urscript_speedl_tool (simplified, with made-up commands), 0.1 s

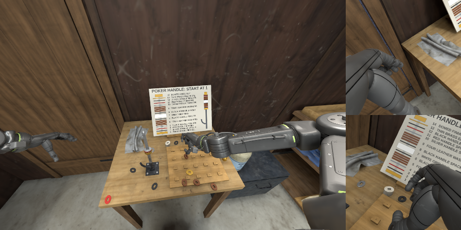R 50 470 344, -44 90 4, -24 -16 96, 23, tips 13 14 90, 14 64 91, 5 37 62, -8 34 55, -18 33 50. L -458 420 296, 34 94 -2, -5 0 -100, 81, tips 13 10 103, 18 -89 104, 3 -90 105, -11 -90 102, -24 -88 86. Base. Camera 621, 0 62 78, 100 0 0

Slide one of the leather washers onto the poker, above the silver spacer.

right: speedl(in_tool([-0.233, 0.003, -0.025, 0.24, 0.03, -0.16]), a=5)
right: rq_move(181)
right: set_thumb([0.000, 0.000, 0.000])
right: set_index([0.000, 0.000, 0.000])
right: set_middle([0.000, 0.000, 0.000])
right: set_ring([0.000, 0.000, 0.000])
right: set_little([0.000, 0.000, 0.000])
left: speedl(in_tool([0.005, 0.001, -0.001, 0.00, 0.00, 0.00]), a=5)
left: rq_move(0)
left: set_thumb([0.000, 0.000, 0.000])
left: set_index([0.000, 0.000, 0.000])
left: set_middle([0.000, 0.000, 0.000])
left: set_ring([0.000, 0.000, 0.000])
left: set_little([0.000, 0.000, 0.000])
set_base([0.000, 0.000, 0.00])
